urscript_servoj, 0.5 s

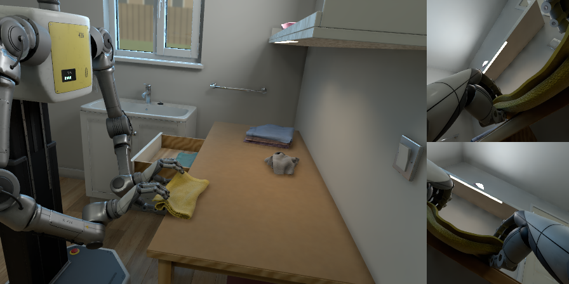R joints 8 31 -64 73 -118 -72 150, 483 -108 839, 94 24 -23, 22 6 97, 36, tips 14 21 134, 25 75 135, 6 73 136, -12 75 131. L joints 8 12 -65 63 -100 -94 125, 487 92 837, 91 33 -25, -24 -9 -97, 26, tips 15 -26 134, 25 -69 135, 6 -68 136, -12 -71 131. Torso joints 834. Base. Camera 729 -947 1363, -10 94 -33, 99 14 8
servoj([0.1323, 0.5337, -1.1156, 1.2719, -2.0681, -1.2560, 2.6176]) # right
rq_move(165) # right
set_thumb([0.014, 0.021, 0.134]) # right
set_index([0.025, 0.075, 0.135]) # right
set_middle([0.006, 0.073, 0.136]) # right
set_ring([-0.012, 0.075, 0.131]) # right
servoj([0.1389, 0.2107, -1.1430, 1.0960, -1.7395, -1.6472, 2.1888]) # left
rq_move(191) # left
set_thumb([0.015, -0.026, 0.134]) # left
set_index([0.025, -0.069, 0.135]) # left
set_middle([0.006, -0.068, 0.136]) # left
set_ring([-0.012, -0.071, 0.131]) # left
set_torso([0.834])
set_base([0.000, 0.000, 0.0000])

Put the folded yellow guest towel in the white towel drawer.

servoj([0.1342, 0.5289, -1.1168, 1.2569, -2.0704, -1.2609, 2.6262]) # right
rq_move(208) # right
set_thumb([0.015, 0.029, 0.134]) # right
set_index([0.025, 0.065, 0.135]) # right
set_middle([0.006, 0.061, 0.135]) # right
set_ring([-0.012, 0.065, 0.131]) # right
servoj([0.1423, 0.2065, -1.1414, 1.0802, -1.7382, -1.6471, 2.1994]) # left
rq_move(255) # left
set_thumb([0.016, -0.035, 0.134]) # left
set_index([0.025, -0.059, 0.136]) # left
set_middle([0.006, -0.056, 0.135]) # left
set_ring([-0.011, -0.063, 0.131]) # left
